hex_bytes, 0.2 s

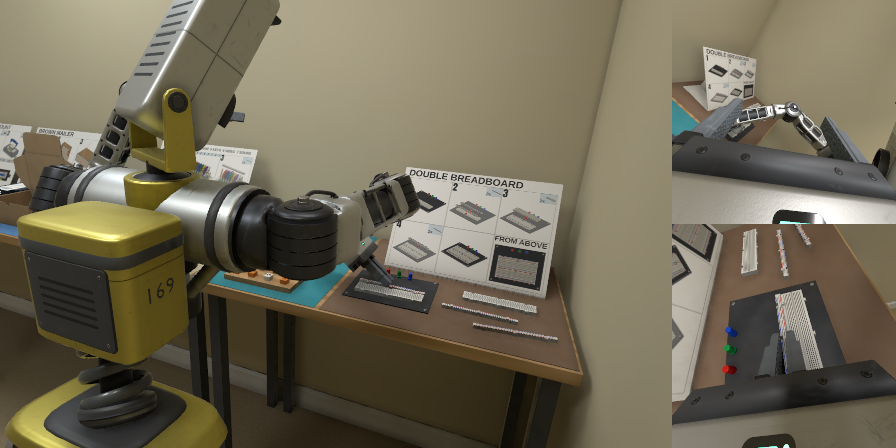R 146 444 947, 72 62 -29, -37 -1 -93, 8. L -223 42 939, 100 7 -7, -3 -42 -91, 110. Base. Camera 473, 1 30 95, 100 -4 0

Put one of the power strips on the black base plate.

800800800800800800CC1800800800800800800000800800800
